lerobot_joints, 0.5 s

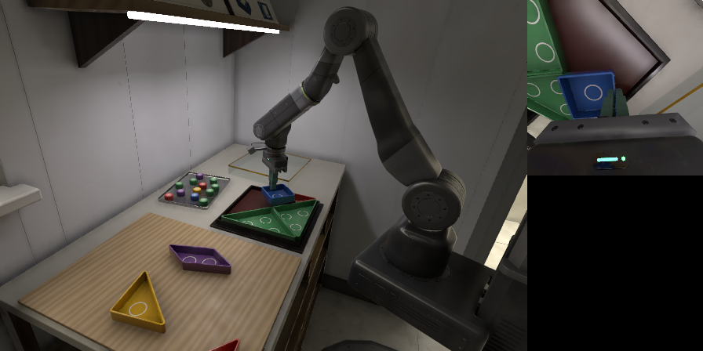R joints -8 45 88 0 47 -60, 562 6 63, 0 0 -100, 93 -38 0, 3. Torso joints 469. Base. Camera -76 727 548, 63 -66 -42, -71 -71 6
{"j1.pos": -8.1, "j2.pos": 44.8, "j3.pos": 88.1, "j4.pos": 0.0, "j5.pos": 47.2, "j6.pos": -59.6, "grip.pos": 3, "t1.pos": 468.7, "forward.pos": 0.0, "left.pos": 0.0, "turn_left.pos": 0.0}

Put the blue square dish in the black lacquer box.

{"j1.pos": -7.9, "j2.pos": 46.1, "j3.pos": 88.2, "j4.pos": 0.6, "j5.pos": 46.1, "j6.pos": -60.8, "grip.pos": 0, "t1.pos": 468.8, "forward.pos": -0.2, "left.pos": -0.2, "turn_left.pos": 0.0}
